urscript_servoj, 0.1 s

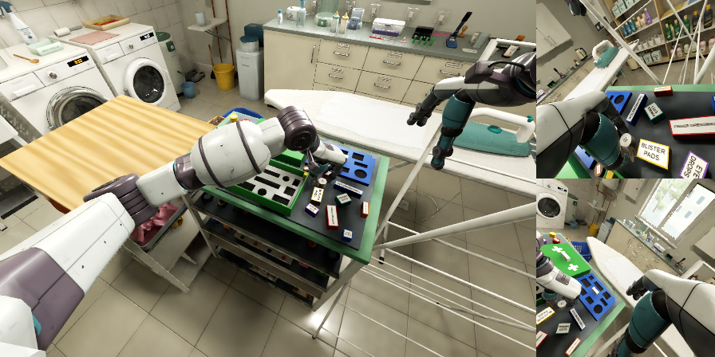R joints 73 61 -30 131 -121 97 -130, 606 -282 277, 0 0 -100, 100 0 0, 119, tips 21 -14 152, 30 130 154, 6 130 155. L joints 75 25 -61 105 54 -70 6, 657 -106 40, 0 0 -100, -49 87 0, 13, tips 21 -34 153, 23 -80 155, 8 -54 93. Torso joints 477. Camera 194 11 574, 64 9 -77, 14 -99 0
servoj([1.2709, 1.0683, -0.5306, 2.2932, -2.1182, 1.6972, -2.2653]) # right
rq_move(0) # right
set_thumb([0.021, -0.014, 0.152]) # right
set_index([0.030, 0.130, 0.154]) # right
set_middle([0.006, 0.130, 0.155]) # right
servoj([1.3019, 0.4372, -1.0731, 1.8365, 0.9424, -1.2198, 0.1061]) # left
rq_move(227) # left
set_thumb([0.021, -0.034, 0.153]) # left
set_index([0.023, -0.080, 0.155]) # left
set_middle([0.008, -0.054, 0.093]) # left
set_torso([0.477])

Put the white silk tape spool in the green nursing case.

servoj([1.3241, 0.4375, -1.0588, 1.8536, 0.9618, -1.2492, 0.1177]) # left
rq_move(236) # left
set_thumb([0.021, -0.037, 0.153]) # left
set_index([0.023, -0.077, 0.155]) # left
